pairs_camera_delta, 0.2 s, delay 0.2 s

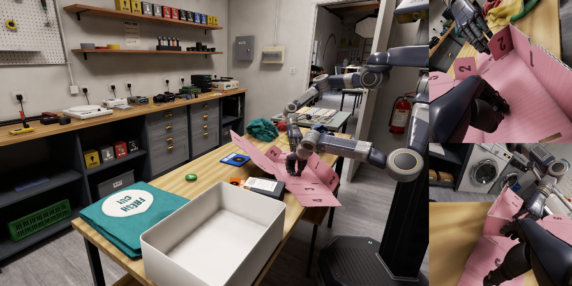R 447 42 1318, 2 97 25, 0 25 -97, 91, tips 15 -6 125, 21 99 126, 4 100 125, -13 100 122, -27 96 106. L 393 147 1140, -1 94 34, 6 34 -94, 0, tips 12 -43 119, 23 -45 124, 2 -48 124, -12 -51 122, -27 -53 110. Base. Camera 1336, -1 -94 -33

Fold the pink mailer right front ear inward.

R: position x=-10 y=+11 z=-28 rotation rx=-0.2 ry=-12.1 rz=-4.0 grip=-1 thumb thumb_x=+0 thumb_y=+0 thumb_z=+0 index index_x=+0 index_y=+0 index_z=+0 middle middle_x=+0 middle_y=+0 middle_z=+0 ring ring_x=+0 ring_y=+0 ring_z=+0 little little_x=-1 little_y=+3 little_z=-2 | L: position x=+3 y=+12 z=+3 rotation rx=-0.6 ry=+0.5 rz=-0.6 grip=+1 thumb thumb_x=-2 thumb_y=+3 thumb_z=+1 index index_x=+3 index_y=-8 index_z=+2 middle middle_x=-2 middle_y=-7 middle_z=+4 ring ring_x=+0 ring_y=+0 ring_z=+0 little little_x=+0 little_y=+0 little_z=+0 | base forward=+0 left=+0 turn_left=+0.0
